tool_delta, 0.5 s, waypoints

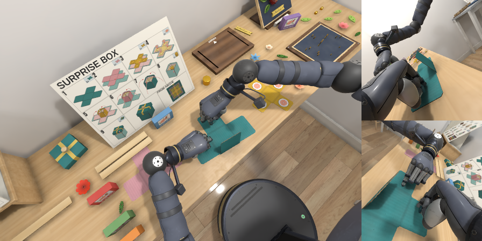R 77 616 267, -4 99 -11, -87 -8 -48, 0, tips 21 44 80, 17 46 124, 6 44 75, -10 40 66, -22 39 60. L 60 643 178, 44 86 25, -76 50 -42, 0, tips 21 -44 81, 17 -49 125, 6 -43 75, -10 -40 66, -23 -39 60. Base. Camera 653, -6 91 41, 100 6 0

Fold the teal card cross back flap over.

R431501494538493500500t500501500i500503501m500500500r500500500l500500500 L500503508499501500500t500500500i499495501m500500500r500500500l500501500 B500500500
